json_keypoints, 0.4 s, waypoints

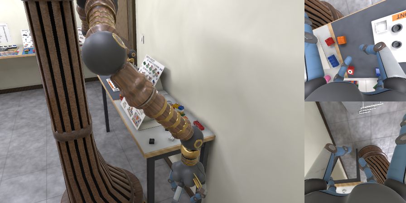R 256 -690 119, 0 0 -100, -59 81 0, 41, tips 0 -31 179, 146 0 157, 0 30 179, -145 0 159. L 382 596 74, -30 -17 -94, -49 87 0, 40, tips 0 30 179, 145 0 158, 0 -30 179, -146 0 157. Base. Camera -111 -1227 864, 34 82 -45, 92 -38 0
{"right": {"points": [257.0, -689.8, 238.6, 274.5, -714.4, 118.5, 238.5, -664.9, 118.7], "thumb": [0.0, -30.6, 179.2], "index": [146.1, 0.0, 157.4], "middle": [-0.1, 30.2, 179.0], "ring": [-144.5, 0.3, 159.0]}, "left": {"points": [418.8, 616.3, 186.4, 367.7, 622.3, 73.9, 396.9, 569.9, 73.8], "thumb": [0.0, 30.0, 178.9], "index": [145.3, 0.0, 158.3], "middle": [-0.4, -29.6, 178.9], "ring": [-146.4, 0.1, 157.0]}, "base": [0.0, 0.0, 0.000]}

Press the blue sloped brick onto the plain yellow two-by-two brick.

{"right": {"points": [256.9, -690.0, 238.5, 274.4, -714.7, 118.4, 238.2, -664.9, 118.7], "thumb": [0.0, -31.4, 179.2], "index": [146.3, 0.0, 157.1], "middle": [0.4, 30.5, 178.9], "ring": [-146.1, 0.3, 157.6]}, "left": {"points": [418.0, 614.4, 176.5, 367.1, 620.8, 63.8, 396.6, 568.0, 63.8], "thumb": [0.0, 30.2, 178.9], "middle": [-0.4, -29.1, 178.3], "ring": [-145.6, 0.1, 157.8]}}
